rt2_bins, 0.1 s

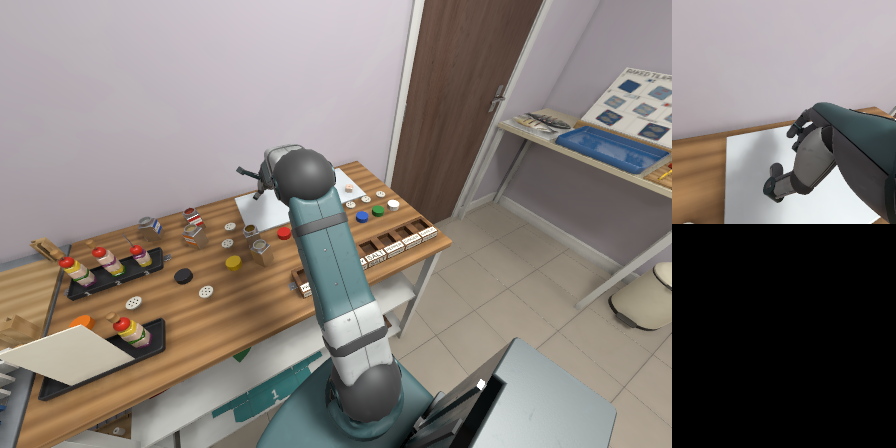R 757 -177 955, 44 33 -83, 60 -80 1, 30, tips 16 16 107, 16 78 108, 6 43 74. Base. Head -42 44. Camera 1 118 1521, 54 -48 -69, -67 -74 0

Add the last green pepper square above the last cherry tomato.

0 127 109 125 128 129 122 176 128 128 128 128 128 128 128 128 128 128 128 128 128 128
